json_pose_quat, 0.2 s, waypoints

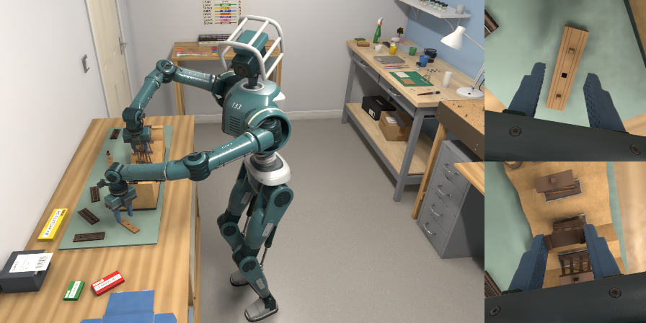R 505 -141 158, -8 -29 -95, -96 27 0, 39. L 625 167 53, 1 -2 -100, -85 -52 0, 42. Base. Camera 598 1407 1047, -29 -79 -54, -94 35 0
{"right": {"position": [0.505, -0.141, 0.158], "rotation": [0.123, 0.597, -0.787, 0.094], "gripper": 0.039}, "left": {"position": [0.625, 0.167, 0.053], "rotation": [0.005, 0.873, -0.488, 0.007], "gripper": 0.042}, "base": [0.000, 0.000, 0.000]}

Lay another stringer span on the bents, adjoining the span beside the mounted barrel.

{"right": {"position": [0.505, -0.141, 0.159], "gripper": 0.034}, "left": {"position": [0.625, 0.167, 0.051], "rotation": [0.005, 0.873, -0.488, 0.008]}}
